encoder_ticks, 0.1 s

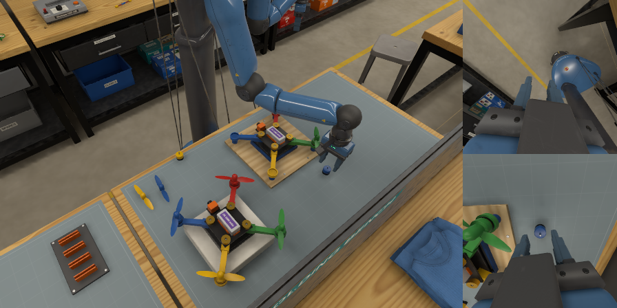R joints 7 12 87 0 -99 -75, 512 -266 856, 0 0 -100, 93 -36 0, 46. L joints 67 -9 121 0 -112 -57, 191 480 910, 0 0 -100, 18 -98 0, 33. Torso joints 748. Base. Camera 437 -993 1720, -23 58 -78, 93 38 0
2125,2189,3033,2050,925,1191,46,2814,1944,3428,2048,772,1399,33,748,0,0,2048

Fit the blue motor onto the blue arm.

2125,2187,3028,2050,933,1189,46,2814,1944,3428,2048,772,1399,33,748,0,0,2048
